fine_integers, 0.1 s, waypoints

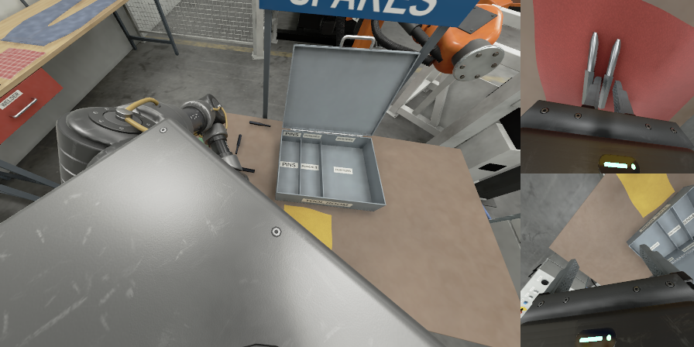R 408 -276 1317, 0 0 -100, 0 100 0, 110. L 144 263 834, 0 0 -100, -87 -50 0, 22. Base. Head 42 62. Camera 98 43 1560, 35 32 -88, 67 -74 0
40816,-27610,131699,1,-31412,-2,11000,14432,26259,83360,-27182,15722,61,2236,0,0,0,7335,10800

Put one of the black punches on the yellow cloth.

40810,-27574,131590,-4,-31410,-4,11000,14499,26291,84697,-27148,15755,55,2236,41,0,-6,7199,10669
